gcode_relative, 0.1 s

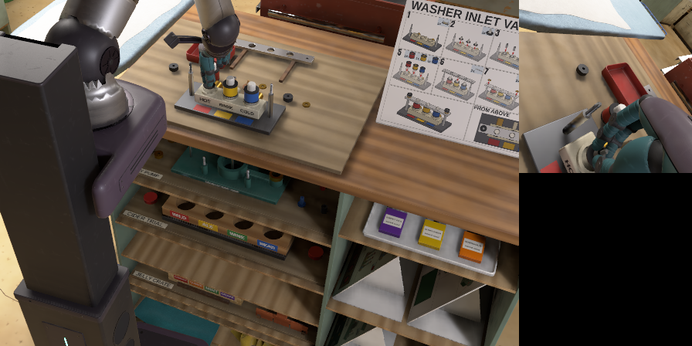R 500 -41 966, 0 0 -100, 89 46 0, 2, tips 15 39 124, 23 56 125, 6 56 125, -10 43 56, -22 42 51. Base. Camera -692 -507 1856, 70 20 -68, 29 -96 3

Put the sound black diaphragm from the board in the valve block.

G91 G1 X-1.2 Y-0.2 Z-2.0 A0.1 B-0.6 C0.0 S0.0
